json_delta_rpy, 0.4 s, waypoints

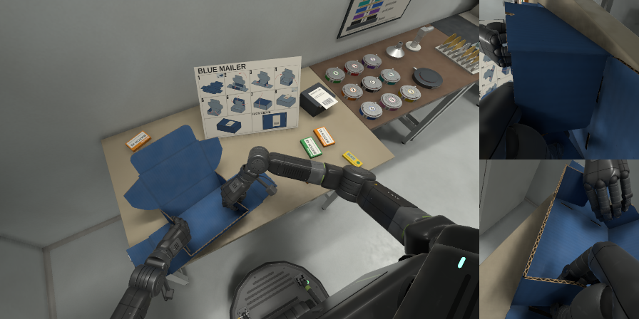R 433 40 25, -10 0 -99, -7 100 1, 0, tips 10 40 122, 22 48 124, 1 56 127, -13 47 122, -27 49 110. L 454 260 35, 76 4 -65, -6 100 -1, 0, tips 5 -42 122, 18 -55 125, 4 -53 126, -13 -52 123, -29 -53 110. Base. Camera 157 176 885, 45 -24 -86, -46 -89 1

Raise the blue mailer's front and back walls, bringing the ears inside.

{"right": {"position": {"x": -2.4, "y": -1.3, "z": -8.8}, "rotation": {"roll": -0.5, "pitch": 0.1, "yaw": -0.1}, "thumb": {"thumb_x": 17.0, "thumb_y": 26.0, "thumb_z": -12.0}, "index": {"index_x": -2.2, "index_y": -11.9, "index_z": -6.0}, "middle": {"middle_x": 3.9, "middle_y": -19.0, "middle_z": -12.0}, "ring": {"ring_x": 0.1, "ring_y": 0.7, "ring_z": 0.0}, "little": {"little_x": 0.1, "little_y": 0.5, "little_z": 0.0}}, "left": {"position": {"x": -0.7, "y": 3.1, "z": -20.8}, "rotation": {"roll": 0.2, "pitch": 2.9, "yaw": 0.5}, "thumb": {"thumb_x": 13.8, "thumb_y": -29.3, "thumb_z": -14.3}, "index": {"index_x": 1.3, "index_y": 17.3, "index_z": -6.9}, "middle": {"middle_x": 1.0, "middle_y": 10.4, "middle_z": -5.2}, "ring": {"ring_x": 1.4, "ring_y": 6.7, "ring_z": -2.9}, "little": {"little_x": 1.9, "little_y": 4.8, "little_z": -1.1}}, "base": {"forward": 0.2, "left": 0.1, "turn_left": 0.0}}
